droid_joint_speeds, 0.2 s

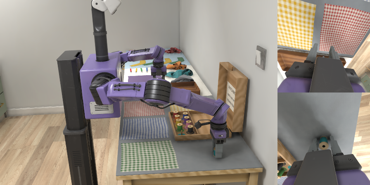R joints 107 42 49 85 -53 -74 55, 559 -282 18, 0 0 -100, 0 -100 0, 42. L joints 160 100 28 136 -47 -127 -4, 348 339 139, 0 0 -100, -100 1 0, 42. Torso joints 670. Base. Camera 230 -1493 762, -1 94 -34, 100 -1 -5

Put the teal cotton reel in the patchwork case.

[-0.01, -0.01, 0.00, -0.01, 0.00, 0.00, 0.00, 0.77, 0.00, 0.00, 0.00, 0.00, 0.00, 0.00, 0.00, 0.55, 0.000, 0.000, 0.000, 0.00]
